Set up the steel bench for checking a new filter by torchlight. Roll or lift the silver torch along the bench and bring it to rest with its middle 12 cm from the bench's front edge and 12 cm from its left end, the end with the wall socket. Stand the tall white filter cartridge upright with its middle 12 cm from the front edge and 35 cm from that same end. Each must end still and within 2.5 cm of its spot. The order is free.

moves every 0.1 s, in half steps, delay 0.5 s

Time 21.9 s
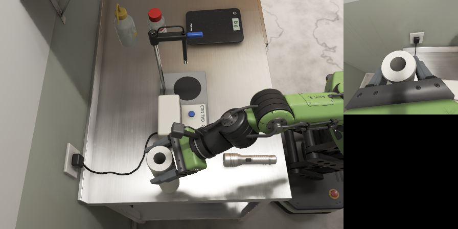C565 R474677296417552481478500597065e583652321

R589494573500526500500
R586496578500528500500
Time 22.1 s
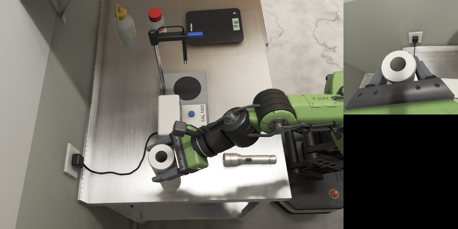C565 R476677298416552483480500598065e585652319

R582498583500528500500
R578498588501528498500
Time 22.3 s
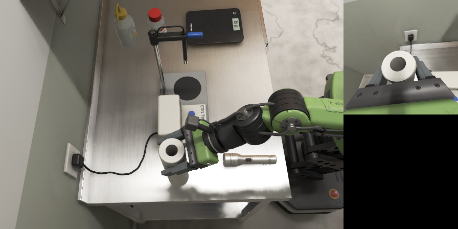C565 R483677303415552488486500599065e592650312

R575500591501526498500
R568502597501526498500
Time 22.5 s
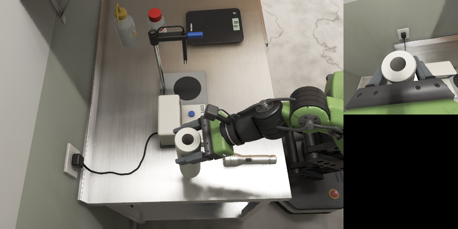C565 R493676310414551495495500600065e601649306

R563502602500528500500e520502492
R556502603500528500500e506504496
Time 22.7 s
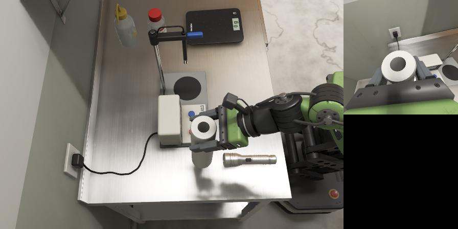C565 R501676318414551504504500600065e609649301

R551504606500528500500
R550504608500526500500
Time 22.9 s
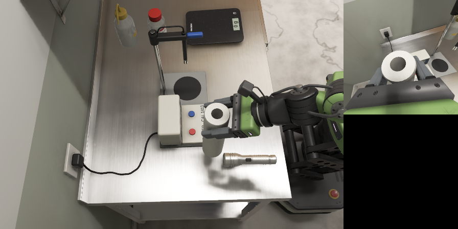C565 R510677328415551512514500599065e615648299

R550504608500526500500
R551504606500526500500
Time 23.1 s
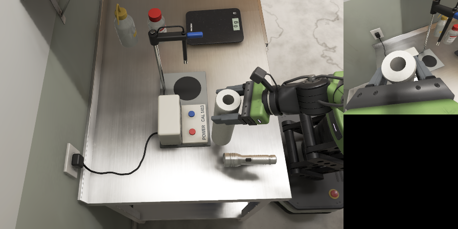C565 R518677341417551522526500597065e620647297

R546510600501526498500e473498512
R534530573501518498500e466514505
